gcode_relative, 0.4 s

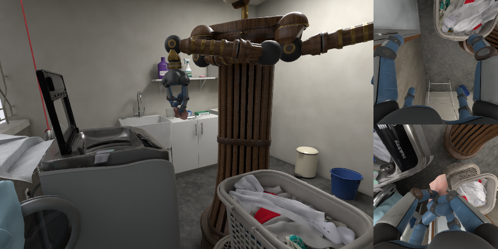R 466 -260 1201, 0 1 -100, 35 94 1, 6, tips 0 -5 174, -16 0 150, 0 20 182, 25 0 113. L 590 523 1310, 0 0 -100, 0 -100 0, 195, tips 0 110 179, 110 0 179, 0 -110 179, -110 0 179. Camera 1308 103 1328, -91 -35 -22, -35 94 -4

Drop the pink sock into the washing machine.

T1 G91 G1 X-6.5 Y-90.9 Z12.7 A0.0 B0.0 C0.0 S0.0
